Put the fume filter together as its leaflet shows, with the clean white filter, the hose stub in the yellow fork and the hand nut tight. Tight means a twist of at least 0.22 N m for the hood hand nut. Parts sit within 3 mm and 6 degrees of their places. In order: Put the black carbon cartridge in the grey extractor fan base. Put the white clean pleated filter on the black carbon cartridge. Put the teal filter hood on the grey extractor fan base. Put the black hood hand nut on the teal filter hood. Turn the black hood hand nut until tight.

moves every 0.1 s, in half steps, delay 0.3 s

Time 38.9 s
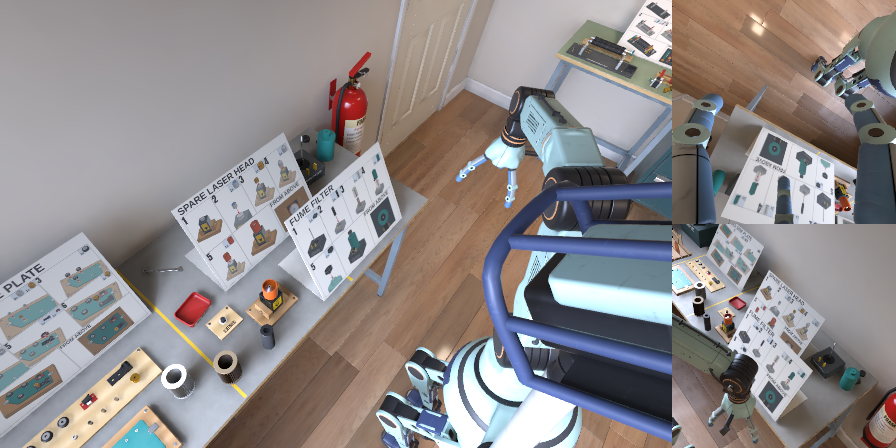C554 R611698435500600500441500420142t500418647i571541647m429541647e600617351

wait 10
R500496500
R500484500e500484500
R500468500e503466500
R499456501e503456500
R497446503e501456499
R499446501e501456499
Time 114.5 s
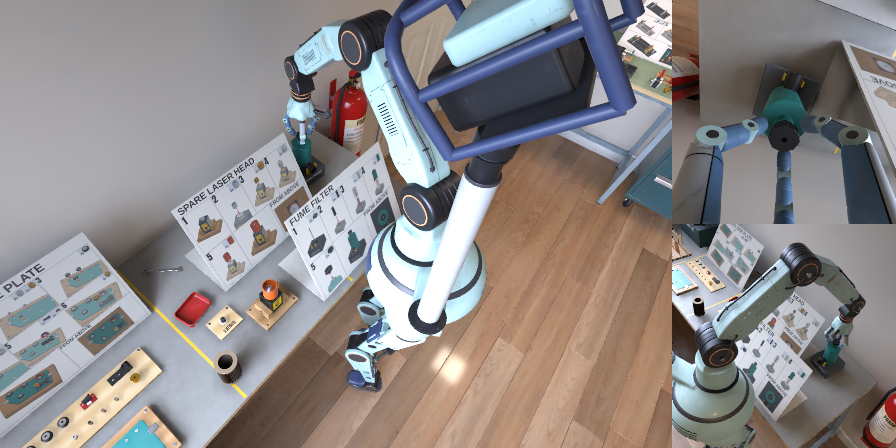C554 R480730510500600500441500420043t500471646i526515646m474515646e519614454

R500500500500440500500t500505500i496498500m504497500
R500500500500478500500i496498500m504497500
Rt500505500i496498500m504497500
Rt500499500i499499500m504498500
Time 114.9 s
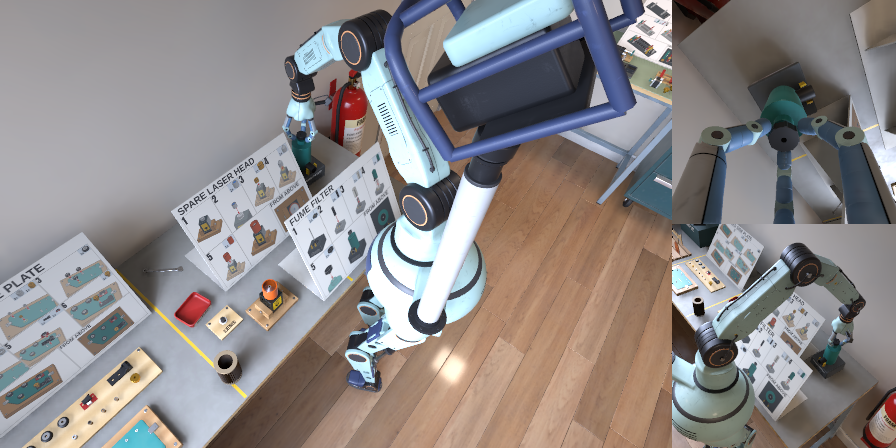C554 R480730510500600500499500400035t500475646i522513646m478513646e519614454

R500500500500508500500t500506498i493495497m508496497
R500500500500544500500t500513494i485491492m515491492
R500500500500584500500t500516493i481489490m518489490
R500500500500600500500t500513494i483492491m515490491
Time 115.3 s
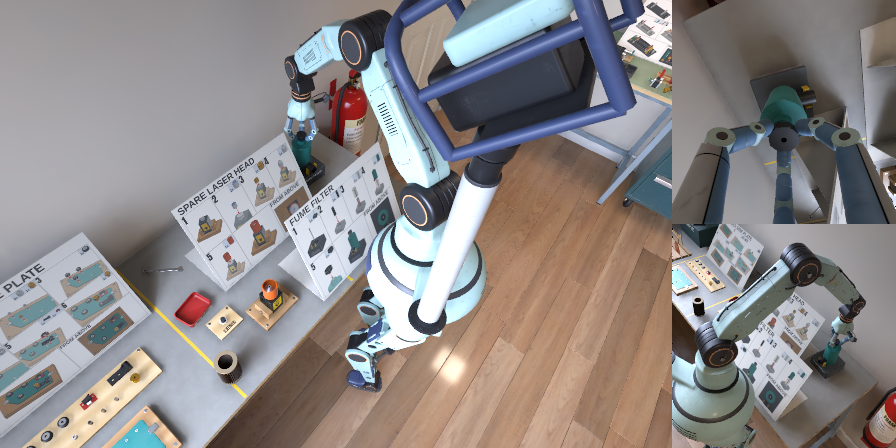C554 R480730510500600500502500400030t500477647i520512647m480511647e519614454

R500500500500602500500t500514493i482491490m516488490
R500500500500602500500t500515493i480490489m518487489
R500498500500604500500t500516492i479489488m519487488
R500498500500604500500
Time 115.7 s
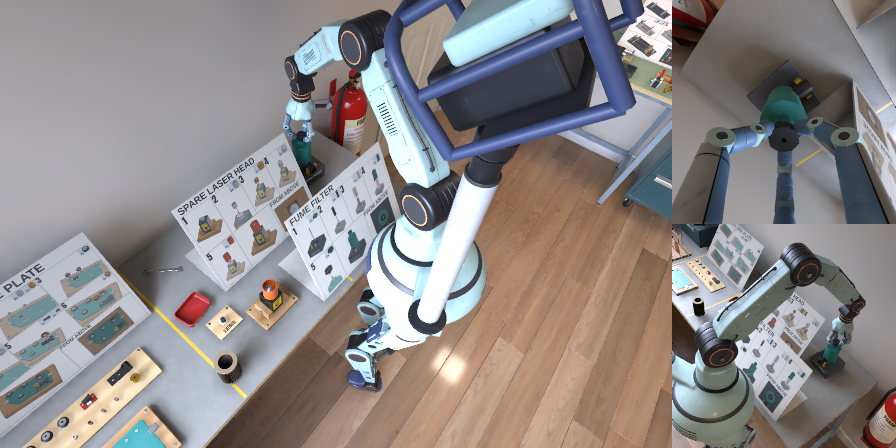C554 R480731510500600500445500417027t500479646i519510646m482512646e519614454

R500498500500602500500m519486488
R500498500500602500500
R500498500500604500500
R501498502500604500500
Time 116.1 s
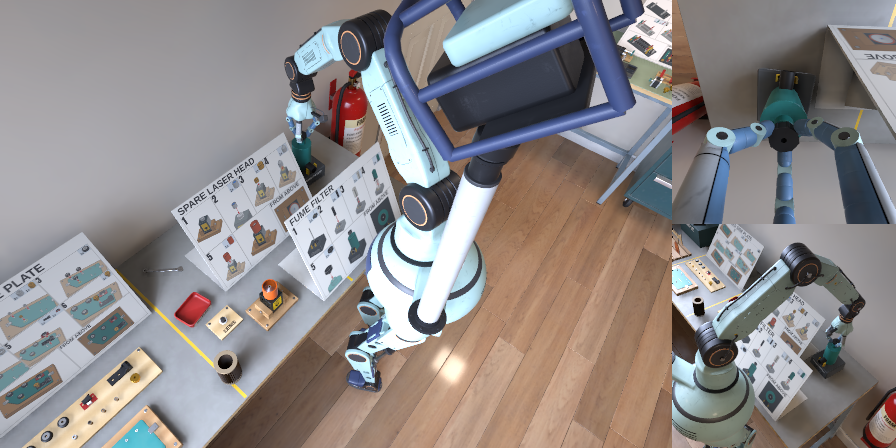C554 R480731510500600500402500480026t500479646i519510646m482511646e519614454

R501498502500604500500
R501498502500602500500i479490489
R501498502501604502500
R502498499501606502500
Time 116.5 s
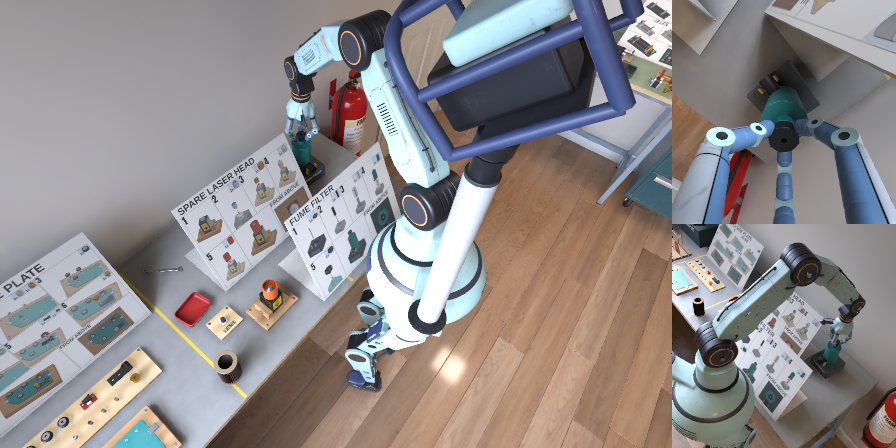C554 R479731510500600500416500555026t500479646i519510646m482511646e519614454

R502498499500602500500
R501498502500602500500
R503498501500602500500
R502498499500602500500
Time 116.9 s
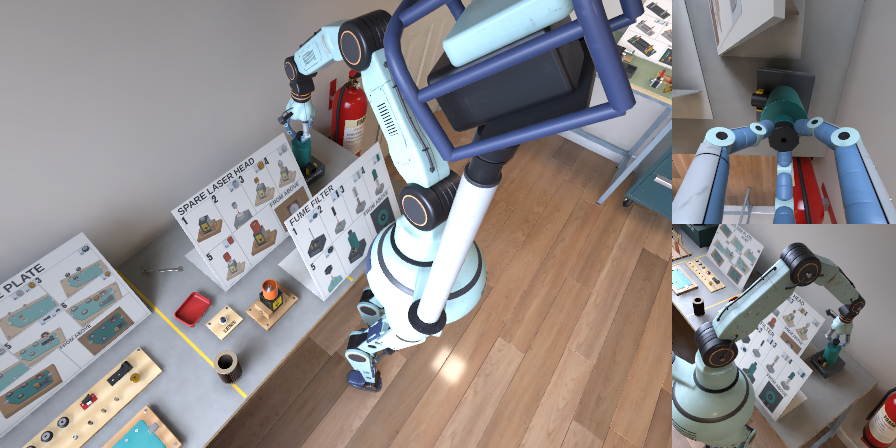C554 R479731510500600500480500598027t500479646i519511646m482511646e519614454

R502498499500604500500
R502498499500604500500
R502498499500604500500
R502498499500604500500
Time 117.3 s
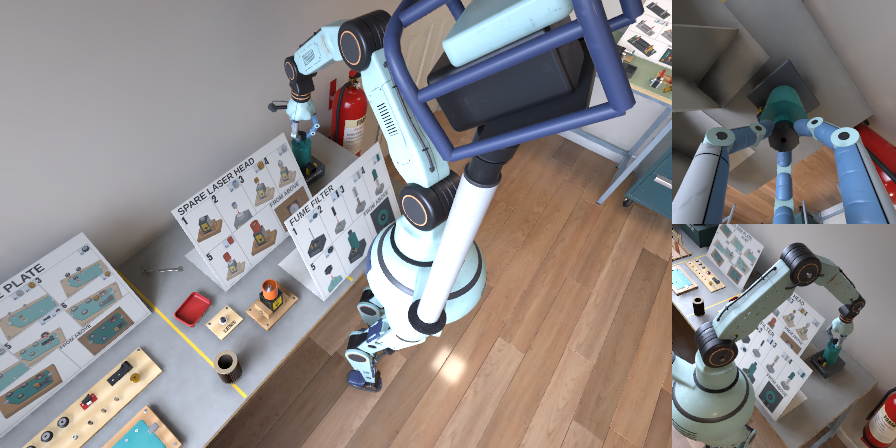C554 R479731510500600500561500579027t500479646i519510646m482511646e519614454

R502498499500604500500i479491489m518485489
R502498499500604500500
R502498499500604500500
R499498498500604500500
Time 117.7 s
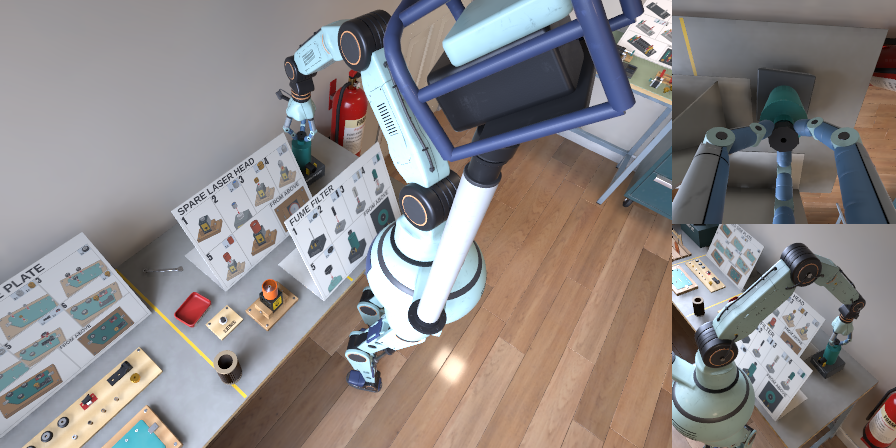C554 R480731510500600500598500522027t500479646i519510646m482511646e519614455

R499498498500598500500
R499498498500560500500m520486488
hold
hold
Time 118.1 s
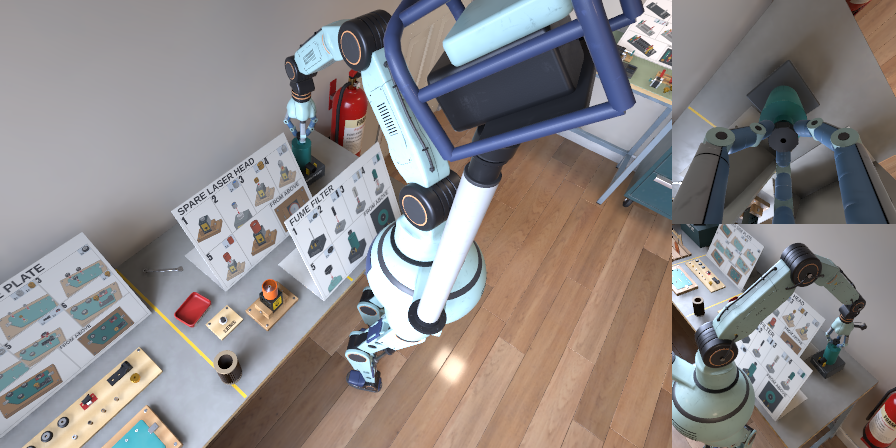C554 R480731510500600500585500447027t500479646i518511646m481510646e519614455

R499498498500500500500
hold
Rt500512495i485492493m515489492
Rt500504499i495497498m505496498
Rt500499500i501501500m499500500
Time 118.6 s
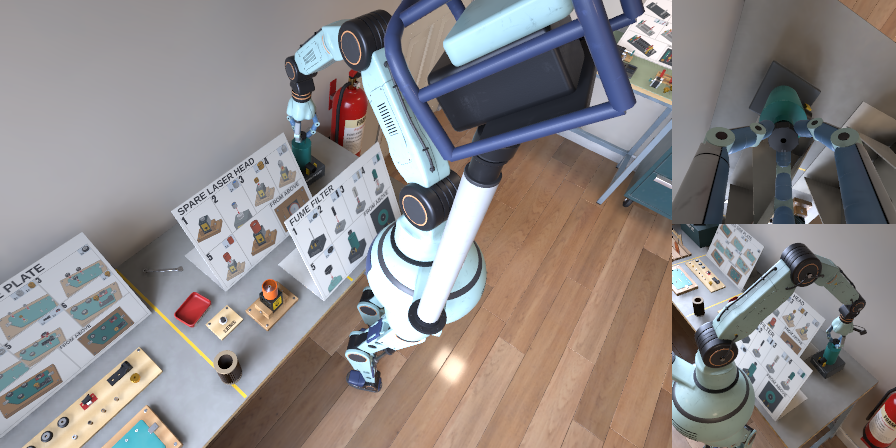C554 R480731510500600500574500433028t500478646i519511646m481510647e519614455

Rt500497500i502502500m497502500
Rt500495500i504503500m496502500
R500500500t500493500i505503500m494504500
Rt500495500i505503500m496503500
Ri503501500
hold
